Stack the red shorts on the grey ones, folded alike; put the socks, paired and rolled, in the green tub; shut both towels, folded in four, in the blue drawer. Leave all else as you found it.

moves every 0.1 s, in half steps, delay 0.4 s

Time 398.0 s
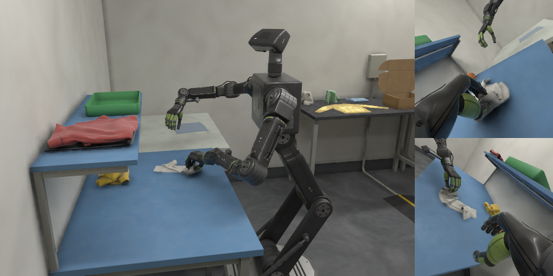C519 R450650750490597476467474409051t515514624i521580625m504580625r487581621l472582610e534604790 L480679669469588536558548434007t517462624i521440626m504440625r487445622l472444609e540641566

L522490459476496478500
L521494461478496476500
L520496462478496476500
L519496464476498478500
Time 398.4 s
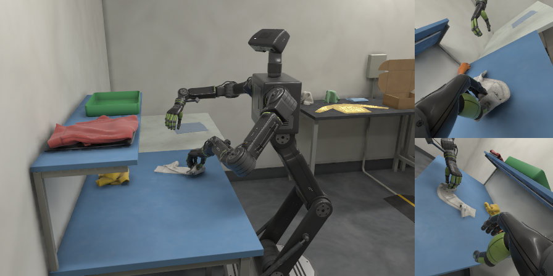C519 R450650750490597476467474409051t515514624i521580625m504580625r487581621l472582610e534604790 L484676663484597518566524429007t517462624i521440626m504441625r487445622l472444609e529629563

L516498467478496476500
L514498471478496476500
L514498471478496476500
L512498469478496476500
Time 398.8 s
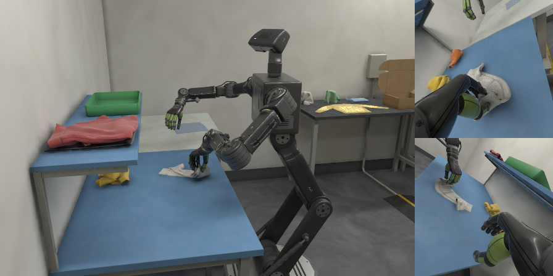C519 R450650750490597476467474409051t515514624i521580625m504580625r487581621l472582610e534604790 L489676653500600500570500429006t517462624i521440625m504441625r487445622l472444609e524622561

L512500469478496476500
L511500471478496476500
L512500474479496478500e477482518
L507500483488496486500
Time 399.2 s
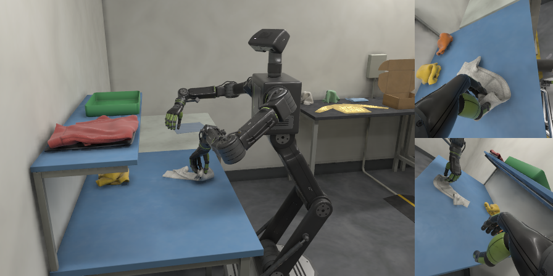C519 R450650750490597476467474409051t515514624i521580625m504580625r487581621l472582610e534604790 L492676646518597483570475433006t517462624i521440625m504441625r487445622l472444609e519617563

hold
hold
hold
L501498498498500499500
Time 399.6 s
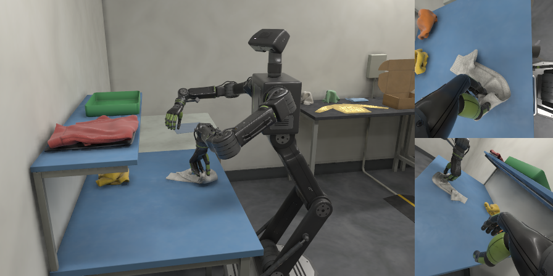C519 R450650750490597476467474409051t515514624i521580625m504580625r487581621l472582610e534604790 L495676640535589469566454441006t516462624i521441625m504441625r487446622l472444609e515613566

L497496500491496491500
L492496504487492483500
L489498509485490479500
L490498507484490478500
L490498507484490478500
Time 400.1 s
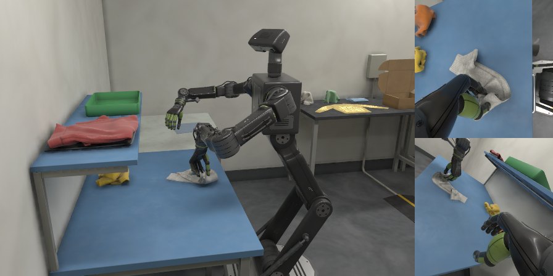C519 R450650750490597476467474409051t515514624i521580625m504580625r487581621l472582610e534604790 L495676640537587468566451443006t516462624i521441625m504441625r487446622l472444609e514612567

L487500508485490479500
L487500508485488479500
L487502508485486479500
L486504509488486479500
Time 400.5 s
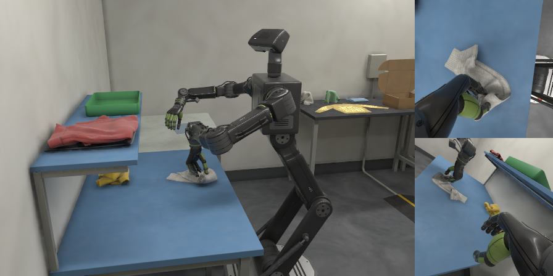C519 R450650750490597476467474409051t515514624i521580625m504580625r487581621l472582610e534604790 L493675641550578462562437453006t516462624i521441625m504441625r487446622l472444609e509612575

L486508509490486480500
L486512509490486480500
L485514511490486480500
L483514513490486480500
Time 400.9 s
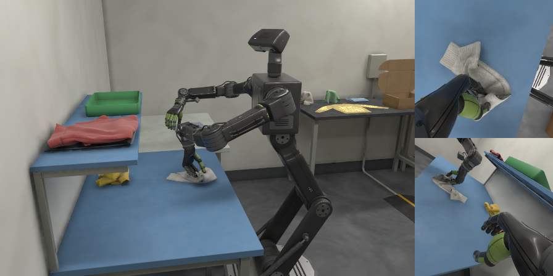C519 R450650750490597476467474409051t515514624i521580625m504580625r487581621l472582610e534604790 L490675643567562460553422468006t516462624i521441625m504441625r487446621l472444609e504612586

L485514511490486480500
L493510507494490488500
hold
hold
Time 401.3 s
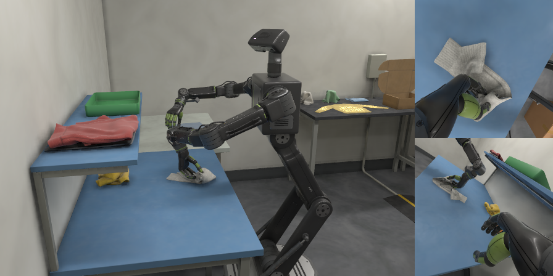C519 R450650750490597476467474409051t515514624i521580625m504580625r487581621l472582610e535604790 L487678646580547463543412480006t516462624i521441625m504441625r487446621l472444609e502614597

hold
L502498497
L501498498
L500500503501504498500t500493498i499505499m500502499r500499500l500499500
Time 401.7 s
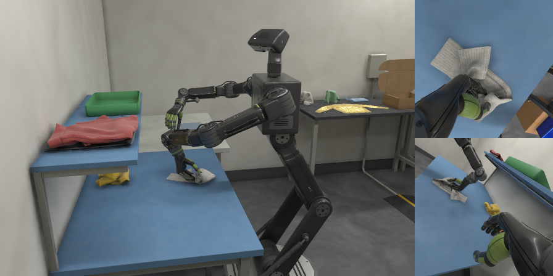C519 R450650750490597476467474409051t515514624i521580625m504580625r487581621l472582610e535604790 L485679648586539467537408486006t516462624i521441625m504441625r487446621l472444609e502616606

L500500507502508501500t499501500i500500499m500498500r500494500l500494500
L498496506506506516500t499506500i500497500m500496500r501492500l500493500
L498492503511502530500t499509500i500494500m500493500r501490500l501492500
L496490499515500533500t499508500i500494500m500493500l500493500
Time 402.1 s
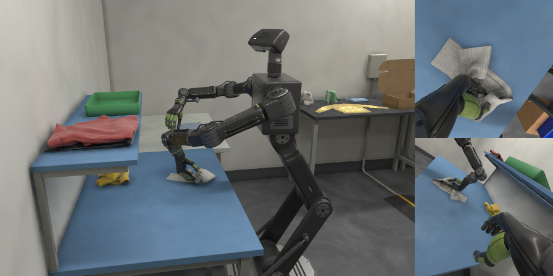C519 R450650750490597476467474409051t515514624i521580625m504580625r487581621l472582610e535604790 L485679648585540466537408486006t516462624i521441625m504441625r487446621l472444609e502616605

L494488501515500533500t500508500i500494500m500493500r500494500l500492500e505488445
L494490501514498535500t500504500m500496500r500496500e505486449
L493492503514498535500t500505500i500495500m500496500r500494500l500494500
L493494503515500533500l500496500
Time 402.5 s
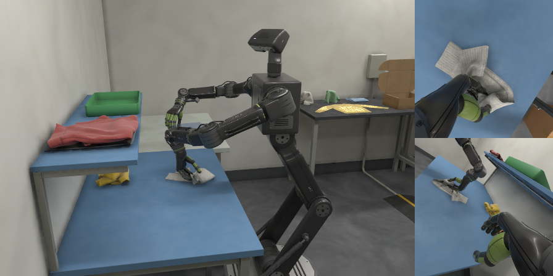C519 R450650750490597476467474409051t515514624i521580625m504580625r487581621l472582610e535604790 L484679649577553466549415479018t515470624i521436625m504436625r488437621l473436609e502615601

L494494501515500533500t500505500i500495500m500495500r500494500l500494500
L494496501515500533500
L494498501514500535500t500505500i500495500m500494500r500495500l500494500
L494502501514500535500t500504500
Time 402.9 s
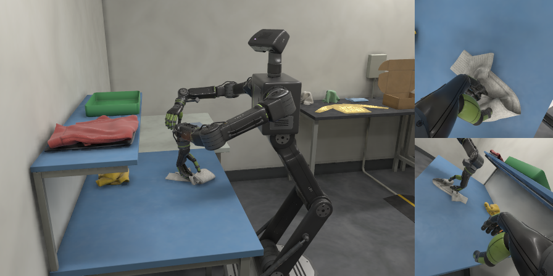C519 R450650750490597476467474409051t515514624i521580625m504580625r487581621l472582610e535604790 L481678650560575474569434471030t515476624i521431625m504430625r488430621l473428609e503613589

L494504501515500533500t500504500i500496500m500496500r500497500l500497500
L496504502515500533500
L497504500514500532500m500499500l500499500
L501502498509500519500
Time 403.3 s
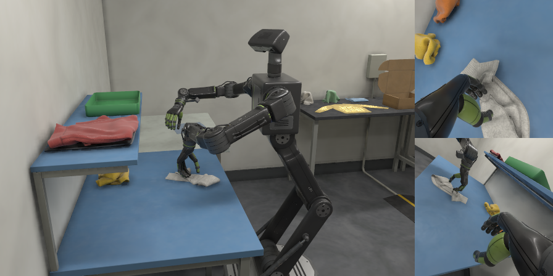C519 R450650750490597476467474409051t515514624i521580625m504580625r487581621l472582610e535604790 L479679652538591483583458464041t515481624i521425625m504425625r488424622l472422609e507613580

hold
hold
L500488500502500504500t500503500i500497500m500498500r500497500l500497500
L497476500503500507500t500506500i500494500m500495500r500494500l500494500
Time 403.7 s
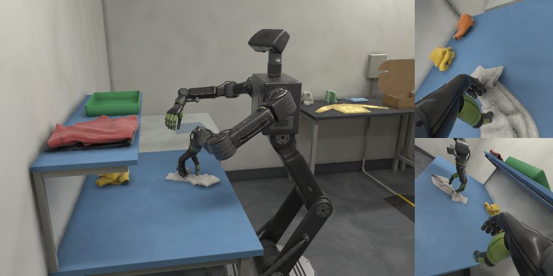C519 R450650750490597476467474409051t515514624i521580625m504580625r487581621l472582610e534604790 L477680652516598493590482461046t515484624i521423625m504422625r488422621l472420609e512617573

L498474499503500507500i500495500l500495500
L502476497504500508500t500505500i500495500m500495500r500495500l500496500
L505478496503500510500t501504500i500497500m500496500r500496500l500497500
L507480497505500511500t501505500i500495500m500495500r500495500l500497500e504492491
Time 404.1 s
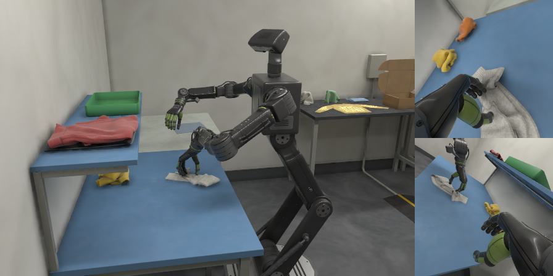C519 R450650750490597476467474409051t515514624i521580625m504580625r487581621l472582610e534604790 L476679653514599494591484460047t515484624i521422625m504422625r488422621l472419609e513617572

L510482497506500512500m500496500l501498500
L513482492505500514500t500505500i500495500m500495500r500496500l501496499
L520486490505500514500r500496500
L523486489506500512500t500505500i500495500m500495500r500495500l500495498
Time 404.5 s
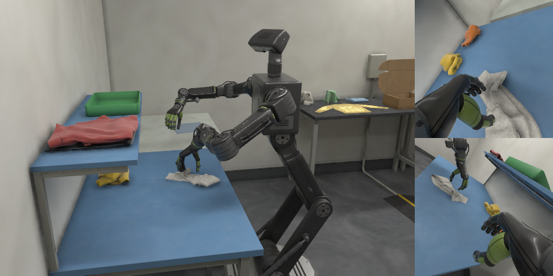C519 R450650750490597476467474409051t515514624i521580625m504580625r487581621l472582610e534604790 L476674653507600497591492460061t515491624i521415625m504415625r488415622l472412609e514616570

L527486487506500512500t500504500r500496500l499496499
L527488487505500514500
L519494491l500499500
L507496497
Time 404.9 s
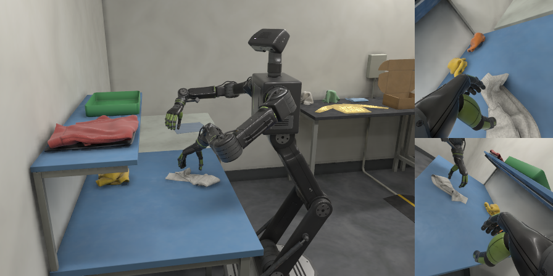C519 R450650750490597476467474409051t515514624i521580625m504580625r487581621l472582610e534604790 L479671652497600501592503460071t515496624i521410625m504410625r488409622l473408608e517616566

hold
hold
L511502491500504497500t500499500r500503500l500502501
L522506484498506496500t500490501i499505501m500503500r500506500l500505502
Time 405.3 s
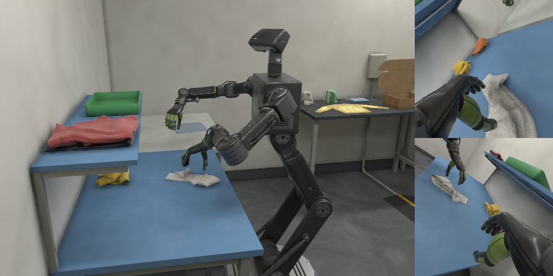C519 R450650750490597476467474409051t515514624i521580625m504580625r487581621l472582610e534604790 L482669650490599504591511460077t515499624i521407625m504407625r488406622l472406607e521617561

L526508482496508495500t500494500i500505500m500505500r500504500l500502501
L524508483497510493500t500495500i500504500r500505500l500504501
L521508485497508493500t500498499i500502499m500505500r500504500l500505501
L518510488497508493500t500496500i500504500m500505500r500505500l500506501
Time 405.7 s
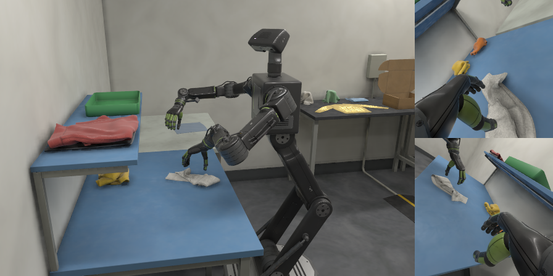C519 R450650750490597476467474409051t515514624i521580625m504580625r487581621l472582610e534604790 L484669649492600504591509459077t515499624i521407625m504407625r488408622l472406607e522617561

L515512489496508495500t500496500i500504500m500505500r500505500l500505500
L513512489496508495500t500495500i500505500m500505500r500505500l500504500
L510512493497510493500t500496500i500505500m500505500r500505500l500504500
L507514493497510493500t500496500i500505500m500505500r500505500l500504500
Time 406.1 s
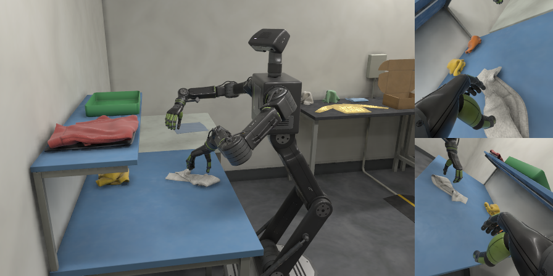C519 R450650750490597476467474409051t515514624i521580625m504580625r487581621l472582610e534604790 L489671646497600502588504453064t515492624i521412625m504413625r488414622l472413609e524616557

L504516495496506495500t500496500i500505500m500505500r500504500e491494506
L501516498496502495500t500496500i500505500m500505500r500503500l500503500
L502516501498502496500t500495500i500503500m500501500
L502520501498500496500t501484498i500509499m500504499r500502500l500502500
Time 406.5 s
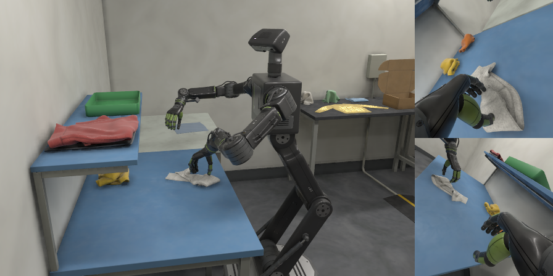C519 R450650750490597476467474409051t515514624i521580625m504580625r487581621l472582610e534604790 L491675644501600499585498447053t515487624i521418625m504419625r488420622l472418609e525615556

L501522498498500496500t500496500i500503500m500502500
L501522498498500496500t501484497i500510499m500507499r500507500l500507500
L501512498t499507501i500497501m500500501r500501500l500501500
Li500497500r500499500l500499500
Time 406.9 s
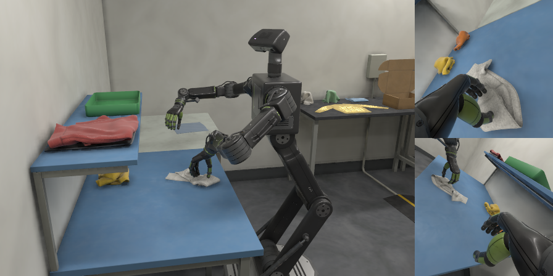C519 R450650750490597476467474409051t515514624i521580625m504580625r487581621l472582610e534604790 L491679644505600497583494445043t515482624i521424625m504423625r488423622l472422609e524614557

L501498498t499512501
Lt500509501
hold
hold
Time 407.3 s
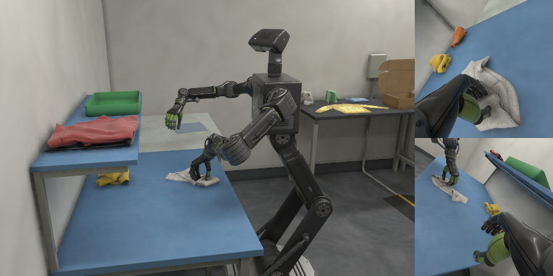C519 R450650750490597476467474409051t515514624i521580625m504580625r487581621l472582610e534604790 L491683644507600495583491445030t515473623i521429625m504428625r488427622l472425609e523616558

Lt500502500
hold
Lt500499500
Lt500497499i500501500m500501499r500506500l500506500
L500500500498500499500t501479496i500509498m500506498r500507500
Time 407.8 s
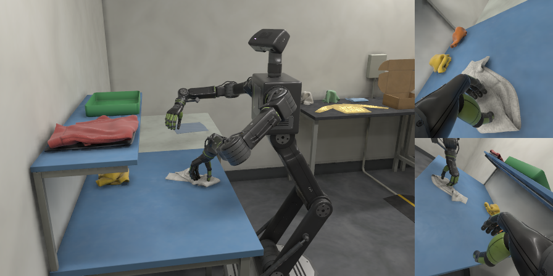C519 R450650750490597476467474409051t515514624i521580625m504580625r487581621l472582610e534604790 L491683644507600495583491445044t515485625i521426625m504426626r488425622l472423609e523616558

L496500502t503463489i499518496m500511497l500506500
L496498502t505457483i499522493m501513496r500503500l500503500
L496498502t504468485i499519494m501512497r500505500l500505500
L497500500t503480490m500509498r500506500l500506500
L497500500t503480490i500518494m500509498r500506500l500506500
L496500502i500519494m500509498r500506500l500506500
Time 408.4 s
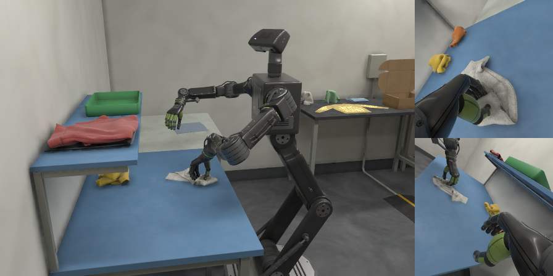C519 R450650750490597476467474409051t515514624i521580625m504580625r487581621l472582610e534604790 L490683644508600495583490445010t516460619i521437623m504433623r488431622l472429609e523616559

L496498502502500501500t503477488i500520493m501510497r500505500l500505500
L498498503i499521493m500510497r500504500l501504500
L499500502t502478489i499520493r500503500l501503500
Lt501482491i500518494m500509497r500503500l500503500
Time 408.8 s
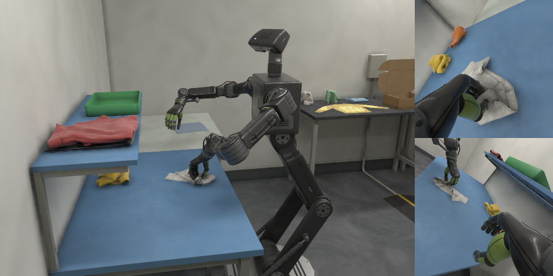C519 R450650750490597476467474409051t515514624i521580625m504580625r487581621l472582610e534604790 L489683645508600495583490445003t517456619i520437624m504439623r488437622l472435610e522616560

Lt501488495i501515495m501507498r500503500l500503500
Lt500494498i501511497m501505499r500503500
Lt499498500i500508498m500504499l500502500
Lt498501502i500506499m500503500
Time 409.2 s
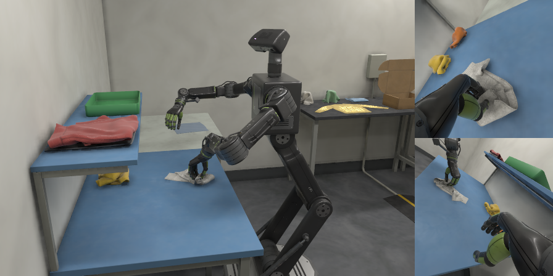C519 R450650750490597476467474409051t515514624i521580625m504580625r487581621l472582610e534604790 L488683646508600495583491445002t517456620i519438625m504441624r488442622l473440610e521616561

Lt498501501i500505499r500502499
Lt498501501i500504499m500502500l500501500
Lt499501500r500502500l500502500
hold
Lt499501501i500502500
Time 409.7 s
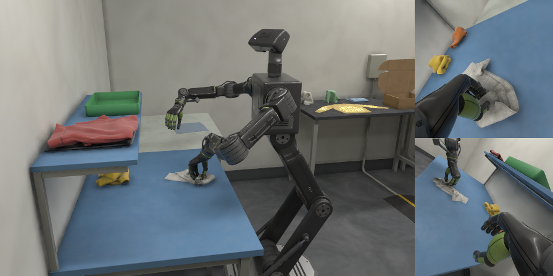C519 R450650750490597476467474409051t515514624i521580625m504580625r487581621l472582610e534604790 L488683646508600495583491445004t517461622i521440625m504442625r488445622l472444610e521616561

Lt499501501i500501500
Lt499497499i500503499m500502499
L501498498t500495499i500504499m500503499r500501500
L501496498t500491497i500506498m500504499l500501500
Lt501486495i499509497m500505498
Lt501485495r500501499
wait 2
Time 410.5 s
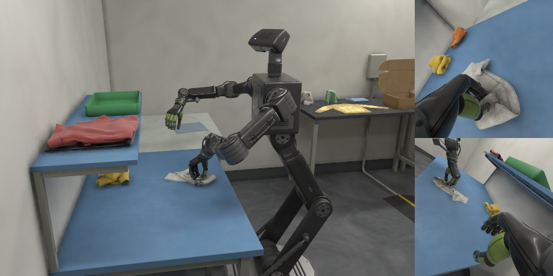C519 R450650750490597476467474409051t515514624i521580625m504580625r487581621l472582610e534604790 L488683646508600495583491445005t516463623i521442625m504443625r488447622l472446610e521616561

Li500509497m501504499r500501500
hold
Ll501501500
Lm500505498r500501500
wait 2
L502488497496500492500t500487495
L504474498488500482500t500488496
L503470500483500476500i499508498m501504499
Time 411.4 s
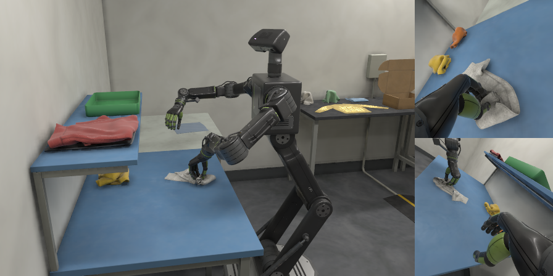C519 R450650750490597476467474409051t515514624i521580625m504580625r487581621l472582610e534604790 L488683646508600495583491445002t516462624i521443625m504445625r487449622l473447610e521616560

L503474500482500474500
L501478498482500474500t500489496i499507498r500501500l500501500e461468534
L501480498484500474500t500491497i500506498
L503484500484500474500t499494498i500505498m500502499
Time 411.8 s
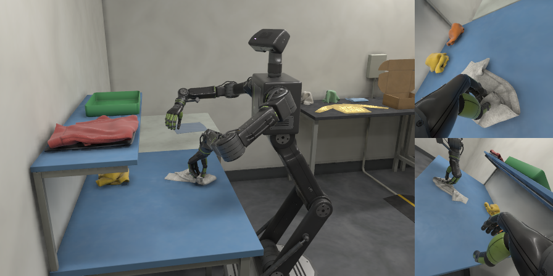C519 R450650750490597476467474409051t515514624i521580625m504580625r487581621l472582610e534604790 L489679645516598490582481446002t516462624i521444625m504446625r487449622l473448610e519614562

L503486500484500474500t499495499i500504499r500501500
L501488498483500476500t499496499i500503499
L501490498483500476500t499497499m500501499
L500492500483500476500t499497499i500502499
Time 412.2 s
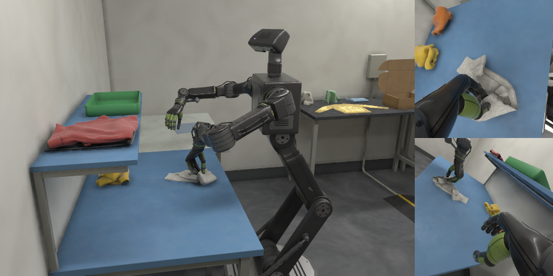C519 R450650750490597476467474409051t515514624i521580625m504580625r487581621l472582610e534604790 L489675645535591477576458450002t516462624i521444626m504446625r487450622l473448610e511607569

L500492500484500474500
L503494500484500474500m500501500
L503496500483502476500
L501496498482502474500
